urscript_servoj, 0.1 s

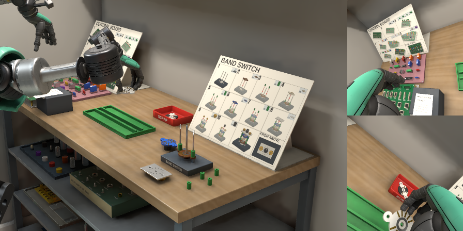R joints -19 103 35 115 69 -75 69, 507 -396 998, 0 1 -100, 84 -54 -1, 38, tips 15 21 125, 21 73 126, 4 75 126, -13 68 122, -28 70 109. L joints 121 13 -81 90 -105 95 -105, 507 -67 1127, 0 0 -100, -100 0 0, 96, tips 15 12 123, 21 -106 124, 4 -106 125, -13 -107 122, -28 -104 102. Torso joints 210. Base. Camera -1091 -1107 1525, 89 30 -34, 32 -95 1
servoj([-0.3340, 1.7948, 0.6115, 2.0047, 1.2047, -1.3149, 1.2077]) # right
rq_move(155) # right
set_thumb([0.015, 0.021, 0.125]) # right
set_index([0.021, 0.073, 0.126]) # right
set_middle([0.004, 0.075, 0.126]) # right
set_ring([-0.013, 0.068, 0.122]) # right
set_little([-0.028, 0.070, 0.109]) # right
servoj([2.1124, 0.2235, -1.4099, 1.5677, -1.8349, 1.6661, -1.8305]) # left
rq_move(0) # left
set_thumb([0.015, 0.012, 0.123]) # left
set_index([0.021, -0.106, 0.124]) # left
set_middle([0.004, -0.106, 0.125]) # left
set_ring([-0.013, -0.107, 0.122]) # left
set_little([-0.028, -0.104, 0.102]) # left
set_torso([0.210])
set_base([0.000, 0.000, 0.0000])

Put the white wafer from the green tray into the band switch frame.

servoj([-0.2261, 1.5179, 0.6657, 2.0502, 1.1121, -1.4894, 0.9898]) # right
rq_move(195) # right
set_thumb([0.016, 0.024, 0.124]) # right
set_index([0.021, 0.071, 0.125]) # right
set_middle([0.004, 0.072, 0.125]) # right
set_ring([-0.013, 0.069, 0.122]) # right
set_base([0.000, 0.000, -0.0001])
